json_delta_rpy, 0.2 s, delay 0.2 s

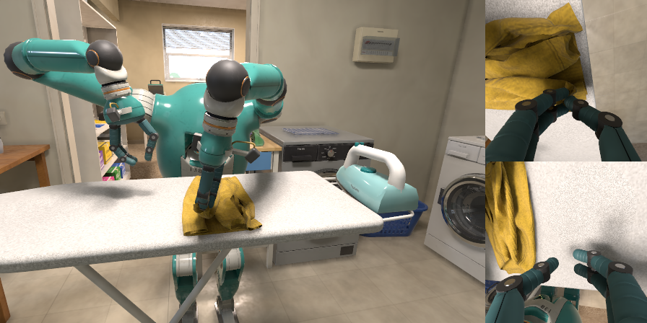R 428 -196 986, 1 23 -97, -6 -97 -23, 20, tips 0 -19 145, 12 18 146, -12 18 146. L 613 -54 939, -14 -17 -98, 95 -30 -8, 0, tips 0 6 145, 12 -4 147, -12 -2 146. Camera 1115 -94 1165, -94 22 -28, 22 98 2

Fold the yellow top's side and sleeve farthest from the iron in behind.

{"left": {"position": {"x": 0.0, "y": -0.2, "z": -0.4}}}
